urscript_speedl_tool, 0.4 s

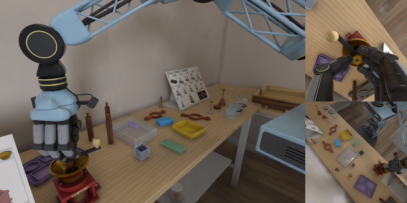R -244 278 392, 0 100 -1, -6 -1 -100, 22, tips 0 -20 175, 30 14 176, 0 25 179, -30 14 176. Camera 467, 0 34 94, 100 1 0

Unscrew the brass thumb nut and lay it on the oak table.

speedl(in_tool([-0.004, 0.000, 0.000, 0.00, 0.01, -1.69]), a=5)
rq_move(243)
set_thumb([0.000, 0.000, 0.000])
set_index([0.000, 0.000, 0.000])
set_middle([0.000, 0.000, 0.000])
set_ring([0.000, 0.000, 0.000])
